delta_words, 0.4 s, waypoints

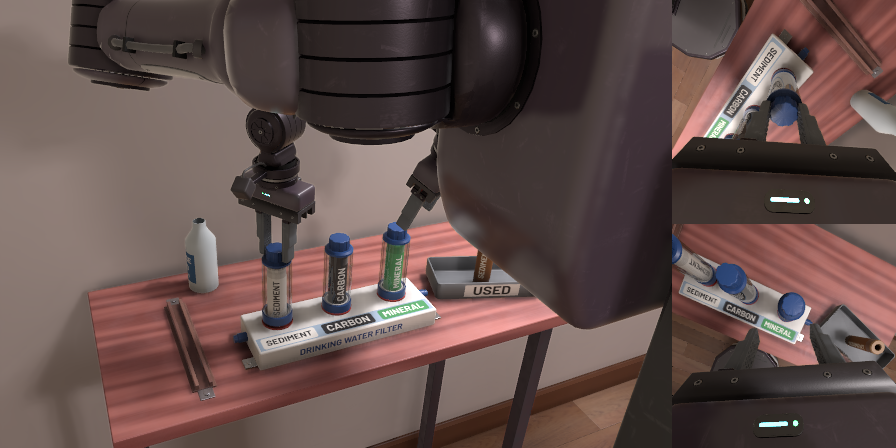R 147 468 886, -28 91 29, 60 -7 79, 63. L -74 519 840, 0 100 0, -85 0 53, 33. Base. Camera 696, 2 49 87, 100 -4 0

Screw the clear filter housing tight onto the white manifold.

R right 0 L down 1 cw 50 close 33 B500500500
